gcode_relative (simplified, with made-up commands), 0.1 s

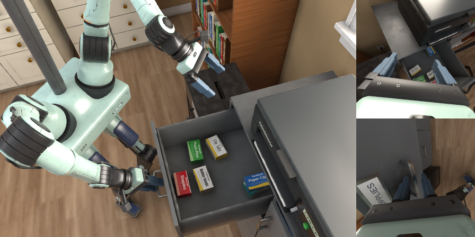R 329 -93 712, 48 47 -74, -53 -52 -67, 31. L 411 196 1007, 69 12 -71, 17 -98 0, 93. Camera 695 -350 1682, -37 45 -81, 85 52 -11

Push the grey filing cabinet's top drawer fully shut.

G4 P0
